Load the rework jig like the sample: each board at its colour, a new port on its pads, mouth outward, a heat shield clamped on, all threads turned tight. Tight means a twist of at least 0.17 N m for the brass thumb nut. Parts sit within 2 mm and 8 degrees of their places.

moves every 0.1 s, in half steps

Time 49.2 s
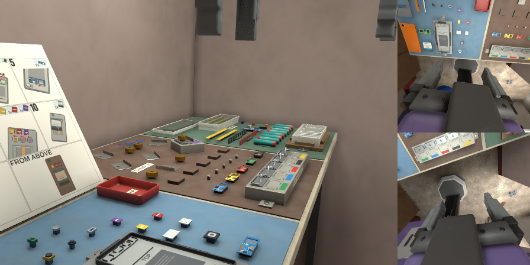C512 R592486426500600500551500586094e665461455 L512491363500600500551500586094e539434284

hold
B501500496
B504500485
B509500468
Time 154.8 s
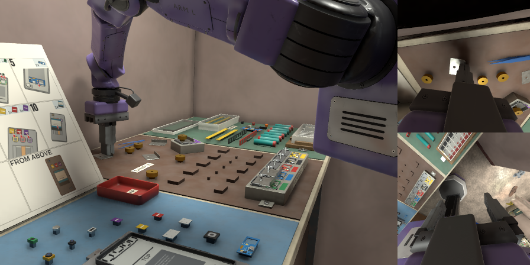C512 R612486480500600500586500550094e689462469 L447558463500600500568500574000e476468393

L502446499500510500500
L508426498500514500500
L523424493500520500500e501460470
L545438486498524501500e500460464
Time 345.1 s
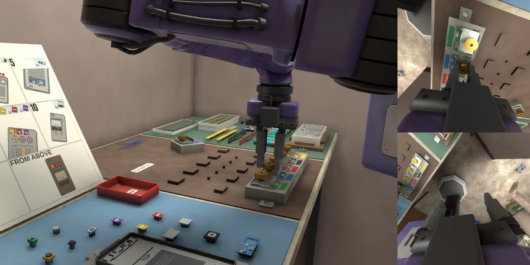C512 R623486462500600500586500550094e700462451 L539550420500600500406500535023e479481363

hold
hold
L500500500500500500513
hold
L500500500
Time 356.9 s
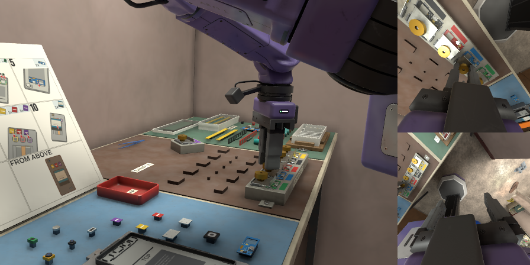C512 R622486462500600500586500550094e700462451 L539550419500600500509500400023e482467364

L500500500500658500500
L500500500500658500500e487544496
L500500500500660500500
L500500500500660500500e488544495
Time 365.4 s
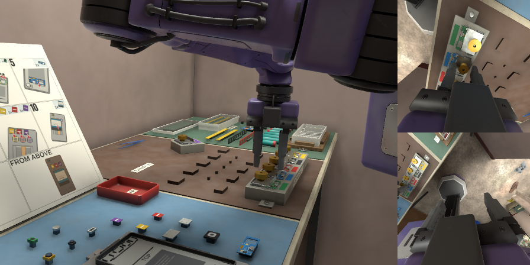C512 R622486462500600500586500550094e700462451 L539550420500600500403500523036e479481363

L499500498500356500500
L500500500500350500500e506468504
L500498500500348500500
L500498500499348498500e512466505
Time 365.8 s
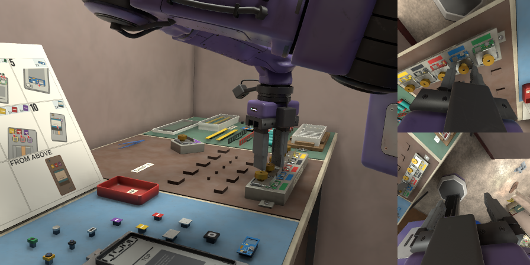C512 R622486462500600500586500550094e700461451 L539550420500600501420500440036e480475364

L500500500499348498500
L500500500499348498500e510466502
L500500500500348500500
L500500500500346500500e514462506
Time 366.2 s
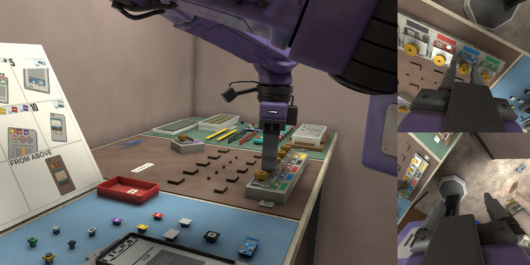C512 R622486462500600500586500550094e700461451 L539550420500600500491500400036e482469364

L500500500500346500500
L500500500499346498500e518460504
L500498500499348498500
L500498500499348498500e523456506
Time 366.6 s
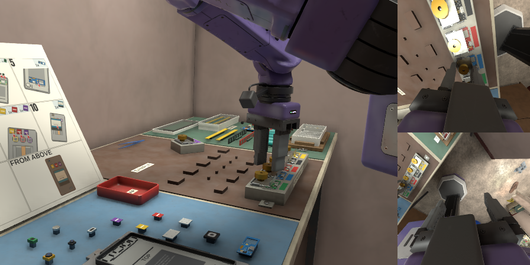C512 R622486462500600500586500550094e700462451 L539550420500600501568500427036e484463365

L500498500500348500500
L500500500498348501500e529452508
L500500500500348500500
L500500500499346498500e534450505
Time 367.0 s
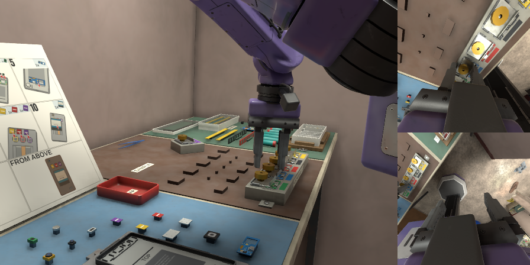C512 R622486462500600500586500550094e700462451 L539550420500600500600500491036e489455366

L500500500500354500500
L499500498499394498500
L499500498500440500476
Le502496499
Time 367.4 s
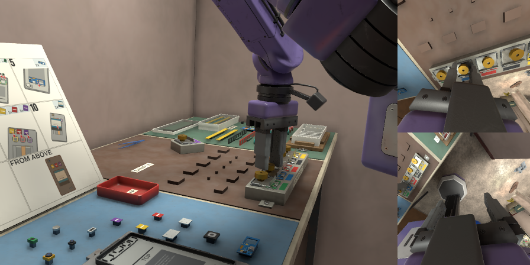C512 R623486462500600500586500550094e700461451 L539550420500600500579500561024e494448367

L500498500
hold
L500498500500508500500
L500500500500546500500
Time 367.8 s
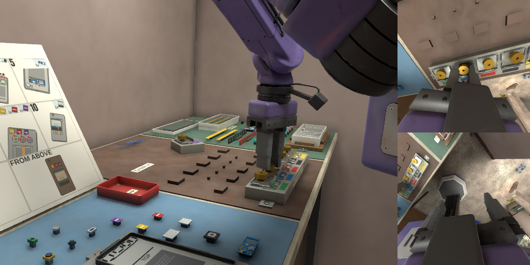C512 R622486462500600500586500550094e700461451 L539550420500600500577500564023e494448367

L500500500500590500500e472534494
L500500500500624500500
L500500500500640500500e462554490
L500500500500646500500
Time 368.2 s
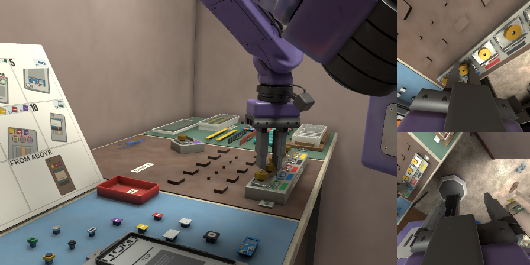C512 R622486462500600500586500550094e700462451 L539550420500600500599500512023e490454366

L500500500500648500500e467554492
L500500500500650500500
L500500500500650500500e471550492
L500500500500650500500
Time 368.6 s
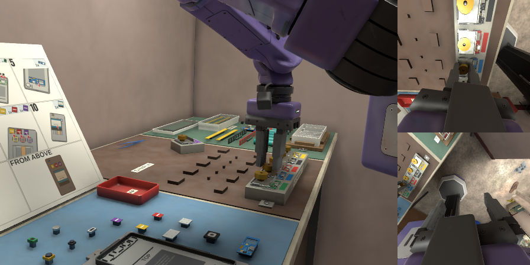C512 R622486462500600500586500550094e700462451 L539550420500600500577500436023e485461365

L500500500500650500500e479546495
L498500501500650500500
L498500501500650500500e484542495
L498500501500648500500
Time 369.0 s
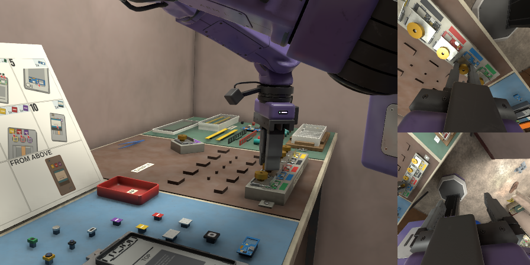C512 R623486462500600500586500550094e700462451 L540550419500600500506500400023e482468364

L498500501500648500500e487540496
L498500501500650500500
L498500501500650500500e489540496
L498500501502650499500
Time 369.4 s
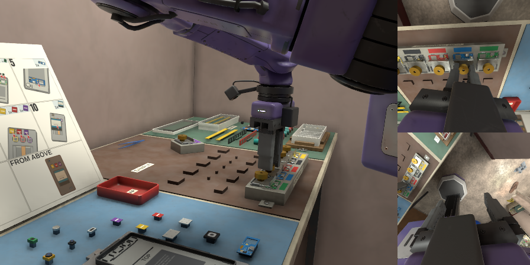C512 R623486462500600500586500550094e700461451 L539550419500600500431500428023e480474364

L498500501502650499500e494540496
L499500503502650499500
L499500503502642499500e494536496
L499498503502604499500
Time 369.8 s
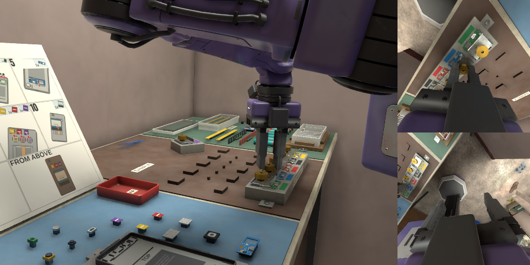C512 R623486462500600500586500550094e700462451 L539550419500600500400500491023e479480363

hold
hold
hold
hold
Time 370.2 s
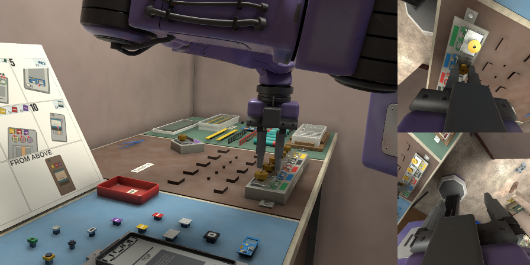C512 R623486462500600500586500550094e700461451 L539550419500600500403500525023e479482363

hold
L499498503500502500513
hold
L502500499500502500500
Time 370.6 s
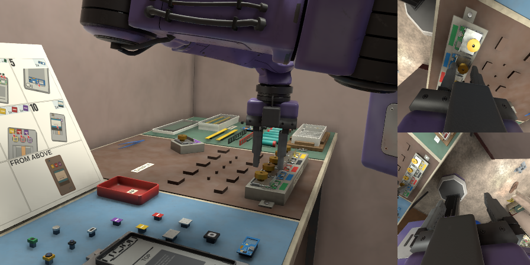C512 R622486462500600500586500550094e700461451 L539550420500600500403500526036e479482363

hold
L502494499
L500482500
L500456500500500500524
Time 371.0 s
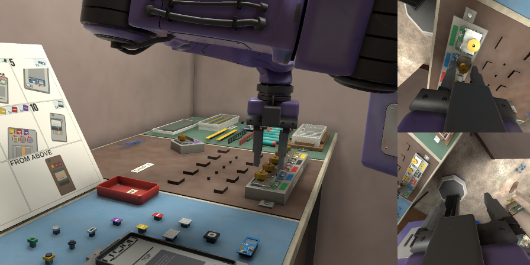C512 R623486462500600500586500550094e700462451 L539550420500600500404500526036e479481363

L500424500
L502402499e505452488
L501394497e506452486
L501406497
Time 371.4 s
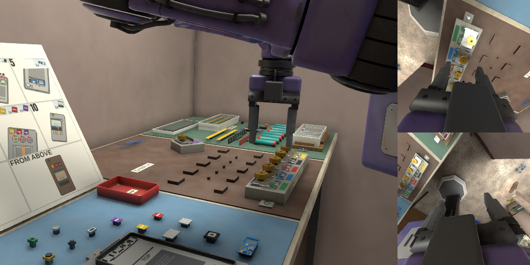C512 R622486462500600500586500550094e700462451 L539538420500600500403500526060e479474361

L499428498
L500450500
L500470500
L500482500
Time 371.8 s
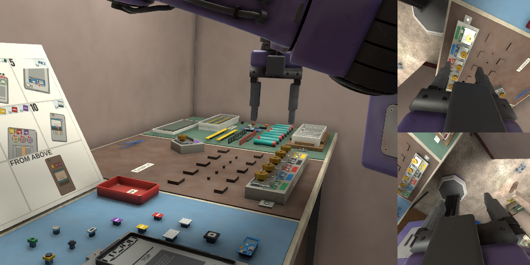C512 R622486462500600500586500550094e700462451 L539526419500600500404500526060e480470360

hold
hold
hold
hold
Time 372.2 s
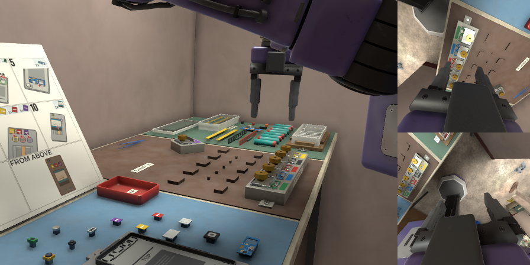C512 R622486462500600500586500550094e700462451 L539525419500600500403500526060e480469360

hold
L500500500
hold
hold
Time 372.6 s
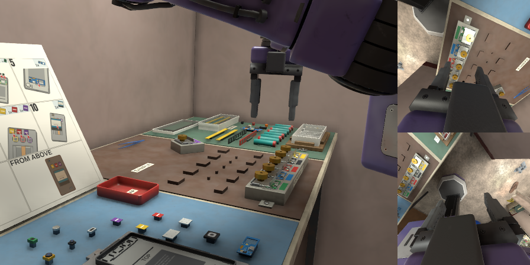C512 R622486462500600500586500550094e700462451 L539525419500600500403500526060e480469360

hold
hold
hold
hold
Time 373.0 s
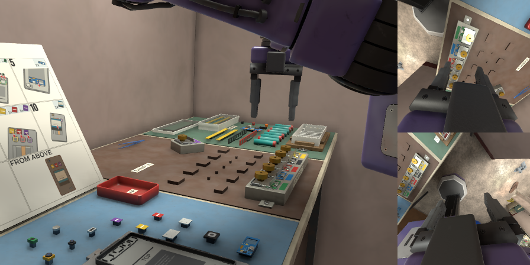C512 R622486462500600500586500550094e700462451 L539525419500600500403500526060e480469360

done
